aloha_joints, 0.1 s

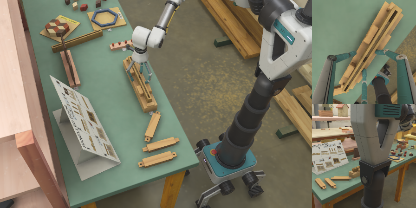R joints 58 68 -89 108 67 -66 -136, 475 -399 78, 2 0 -100, -100 0 -2, 74, tips 0 -36 204, 40 26 200, -39 25 200. Torso joints 523. Base. Camera 877 653 1374, -26 -53 -80, -93 37 6
[1.015, 1.189, -1.554, 1.880, 1.178, -1.159, -2.369, 0.42, 0.000, -0.036, 0.204, 0.040, 0.026, 0.200, -0.039, 0.025, 0.200, 0.523, 0.000, 0.000, 0.000]

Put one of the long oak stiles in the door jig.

[1.014, 1.188, -1.555, 1.880, 1.177, -1.158, -2.368, 0.51, 0.000, -0.056, 0.205, 0.042, 0.024, 0.199, -0.044, 0.025, 0.199, 0.522, 0.000, 0.000, 0.000]
